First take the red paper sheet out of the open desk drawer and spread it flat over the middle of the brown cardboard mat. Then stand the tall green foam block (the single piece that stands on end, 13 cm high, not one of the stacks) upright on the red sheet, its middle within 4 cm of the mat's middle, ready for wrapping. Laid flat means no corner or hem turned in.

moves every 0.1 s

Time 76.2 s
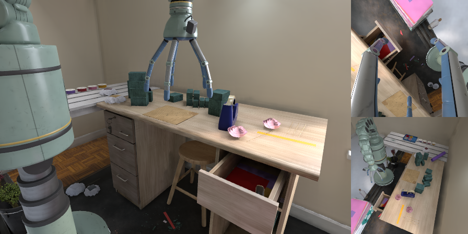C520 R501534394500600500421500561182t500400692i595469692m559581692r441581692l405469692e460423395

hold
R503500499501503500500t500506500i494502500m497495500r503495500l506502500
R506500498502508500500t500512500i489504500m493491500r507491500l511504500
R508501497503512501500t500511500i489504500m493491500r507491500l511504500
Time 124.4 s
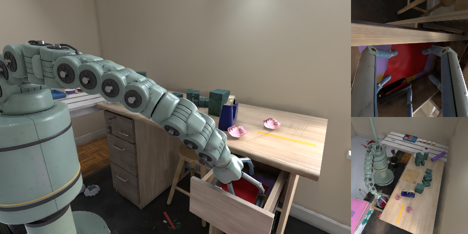C520 R558625395549580536587451490118t500437691i563480691m539553691r461554692l440480691e476534373

R501506501t500495500l496499501
Rl495499501
Rt500494500
Rl494498501
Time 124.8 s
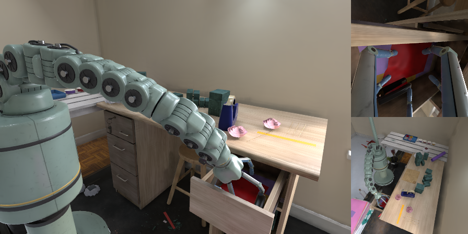C520 R558625395549580535587451490118t500437691i563480691m539553691r461554692l440480691e476534373

Rt500493501
Rl493498501
Rt500493501
Rt500492500l492497501
hold
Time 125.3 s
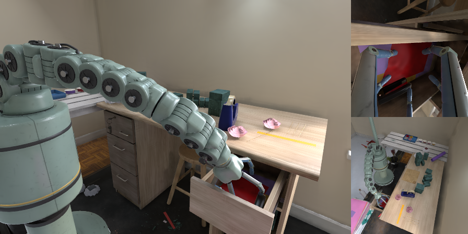C520 R558624395549580535587452490118t500436692i563480691m539553691r461554692l440480692e476533373

Rt500491500l491497501
R500507500l491497500
R499508500t500496500i498501500m499499500r501498500l496499500
R499509500t500502500i493502500m496494500r504494500l505501500
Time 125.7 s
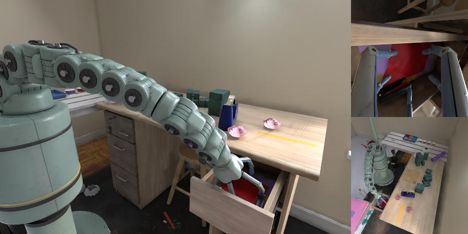C520 R558624395549580535587451490118t500436692i563480691m539553691r461554692l440480692e476533373

R498509499t500509500i485505500m491487500r509488500l513504499
R498509499t500518499i475508498m484478498r516478498l525508498
R500507499t500520498i473509496m483477496r517476496l528509496
R501505499t500495500i507498500m504506500r496505500l493498500
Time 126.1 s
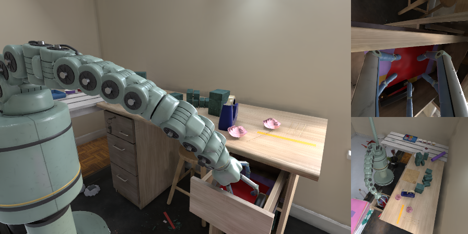C520 R557627395548580536587452490070t500455690i537488690m523532690r477532690l463488690e476535372

R500502499t500495501i510497502m507509502r494508502l489496502
R499501499t500488501i517495502m510514502r490514502l482494502
R498503499t500494501i501500500m500501500r500501500l496499501
R497504499t500487501i505499500m503504500r497504500l489497501
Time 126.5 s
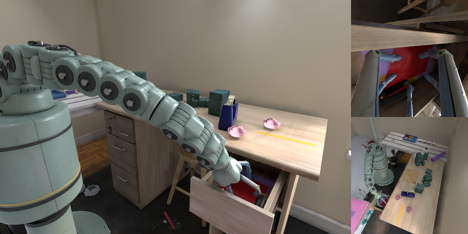C520 R557627395550579536586451490089t500453690i551484691m531543691r469543691l455485691e475535372

Rt500490501i499500500m500500501r500500501l492497501
R497505499t500487501i501500500m501501500r499501500l489496501
R497506499t500488502i498501500m499498500r501498500l490497501
hold
R497506499t500487502l489496501
